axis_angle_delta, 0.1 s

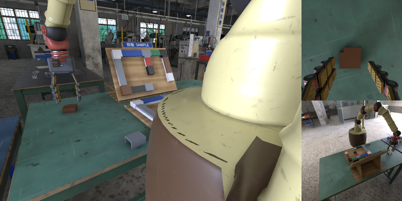R 710 51 67, -1 -1 -100, -50 -86 1, 70. Base. Camera 9 291 307, 61 -71 -36, -75 -66 2

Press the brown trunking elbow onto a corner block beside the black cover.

position: 0.4 0.4 -0.2; rotation: 0.04 -0.24 -0.97 2.7
base: 0.0 0.0 0.0
